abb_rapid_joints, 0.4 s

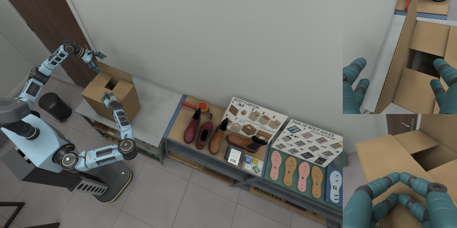R joints 88 44 -100 109 107 -21 64, 489 39 383, 23 84 -50, 96 -26 0, 0, tips 19 -6 131, 19 6 131, -19 4 129, -19 -9 131. L joints 79 41 -51 78 83 -84 58, 629 193 504, 41 -43 -80, -86 -48 -18, 100, tips 18 58 131, 19 -58 131, -19 -58 131, -19 58 131. Torso joints 927. Base. Camera 221 -746 1482, 36 27 -89, 60 -80 0
T_ROB_R: MoveAbsJ [87.8,43.9,-100.2,108.6,107.4,-21.3,64.0], vmax, fine, tool0;
T_ROB_R: g_MoveTo 0.0;
T_ROB_R: Set_thumb [18.6,-6.1,131.0];
T_ROB_R: Set_index [18.6,6.5,131.0];
T_ROB_R: Set_middle [-18.6,4.0,129.5];
T_ROB_R: Set_ring [-18.6,-8.9,130.6];
T_ROB_L: MoveAbsJ [79.3,41.2,-50.9,78.5,83.4,-83.6,58.0], vmax, fine, tool0;
T_ROB_L: g_MoveTo 99.5;
T_ROB_L: Set_thumb [18.5,57.9,131.4];
T_ROB_L: Set_index [18.6,-57.8,131.1];
T_ROB_L: Set_middle [-18.6,-57.8,131.3];
T_ROB_L: Set_ring [-18.6,58.1,131.1];
Set_torso [926.7];
Set_base [0.0,0.0,0.0];

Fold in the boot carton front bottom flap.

T_ROB_R: MoveAbsJ [87.5,43.7,-100.2,108.3,107.5,-21.4,63.5], vmax, fine, tool0;
T_ROB_R: Set_thumb [18.6,-4.1,130.0];
T_ROB_R: Set_index [18.6,1.3,128.5];
T_ROB_R: Set_middle [-18.6,2.3,128.9];
T_ROB_R: Set_ring [-18.6,-4.5,128.9];
T_ROB_L: MoveAbsJ [79.3,38.3,-49.1,68.6,88.7,-85.4,34.1], vmax, fine, tool0;
T_ROB_L: g_MoveTo 99.7;
T_ROB_L: Set_thumb [18.5,57.9,130.7];
T_ROB_L: Set_index [18.6,-58.5,130.7];
T_ROB_L: Set_middle [-18.6,-58.0,130.5];
T_ROB_L: Set_ring [-18.6,57.7,131.0];
Set_base [-0.3,-0.1,0.0];
